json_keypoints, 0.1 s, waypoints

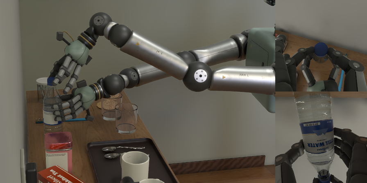R 893 201 111, 86 47 -20, -47 88 1, 52, tips 0 -39 145, 23 30 146, 0 31 146, -23 31 146. L 887 198 216, 65 24 -72, 34 -94 -1, 23, tips 0 21 144, 23 -78 145, 0 -20 146, -23 -79 145. Camera 771 1621 700, -10 -93 -35, -99 10 3
{"right": {"points": [789.0, 144.8, 134.3, 909.5, 168.9, 110.1, 875.5, 232.4, 111.1], "thumb": [0.0, -38.9, 144.9], "index": [23.0, 30.0, 145.7], "middle": [0.0, 30.8, 145.6], "ring": [-23.0, 30.8, 146.4]}, "left": {"points": [809.5, 169.5, 302.4, 894.7, 177.6, 215.6, 880.0, 218.4, 215.8], "thumb": [0.0, 20.9, 143.9], "index": [23.0, -78.2, 145.4], "middle": [0.0, -20.1, 145.9], "ring": [-23.0, -78.5, 144.5]}}

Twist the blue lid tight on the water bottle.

{"right": {"points": [788.1, 146.7, 135.0, 905.5, 177.3, 112.5, 877.9, 228.4, 112.8], "thumb": [0.0, -16.9, 140.0], "index": [23.0, 20.1, 143.5], "middle": [0.0, 20.8, 143.6], "ring": [-23.0, 19.5, 143.3]}, "left": {"points": [809.4, 171.1, 302.5, 892.8, 184.4, 216.0, 883.3, 211.9, 216.1], "thumb": [0.0, -10.5, 128.0], "index": [23.0, -77.9, 145.5], "middle": [0.0, 25.8, 116.0], "ring": [-23.0, -78.0, 144.8]}}
